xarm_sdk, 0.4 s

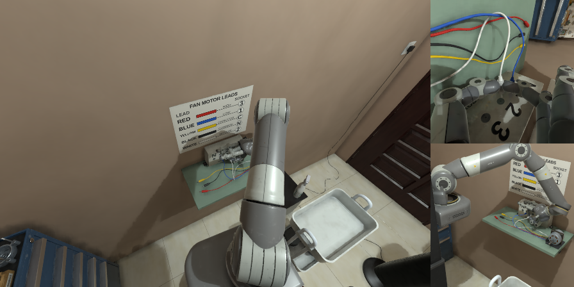R 561 -167 58, 6 81 -59, -3 59 81, 3, tips 0 -16 157, 30 108 170, 0 10 160, -30 94 176. Base. Camera 15 128 858, 64 -24 -73, -35 -94 0
arm.set_servo_cartesian([560.5, -166.5, 58.3, 126.1, 3.3, 178.2])
arm.set_gripper_position(17)
arm.move_thumb(0.0, -16.4, 156.7)
arm.move_index(30.3, 108.4, 170.1)
arm.move_middle(0.0, 10.0, 159.6)
arm.move_ring(-30.3, 94.4, 175.8)
base.move(0.0, 0.0, 0.0)

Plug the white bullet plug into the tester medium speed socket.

arm.set_servo_cartesian([573.0, -166.0, 59.4, 126.3, -0.5, 176.0])
arm.set_gripper_position(0)
arm.move_thumb(0.0, -2.8, 148.6)
arm.move_index(30.3, 109.0, 169.7)
arm.move_middle(0.0, -13.0, 144.3)
